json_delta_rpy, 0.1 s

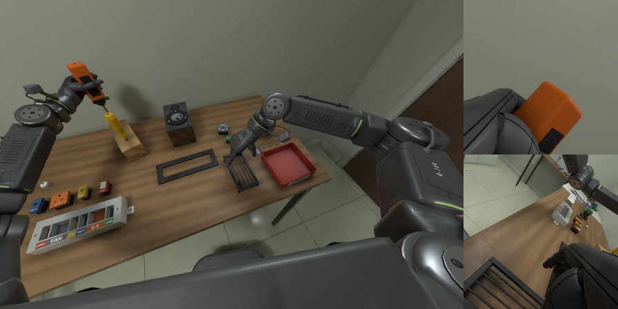R 419 -88 97, -1 -1 -100, -23 97 -1, 60, tips 13 -10 103, 13 88 104, 5 37 63, -8 33 56, -18 33 50. L 703 356 262, 53 -85 1, -84 -53 -11, 25, tips 19 -3 104, 17 -44 99, 4 -38 93, -9 -37 92, -24 -44 91. Base. Camera 128 -10 522, 59 -9 -80, -15 -99 0

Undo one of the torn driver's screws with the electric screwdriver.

{"left": {"grip": 0.13}, "base": {"forward": 0.5, "left": -0.5, "turn_left": 1.7}}
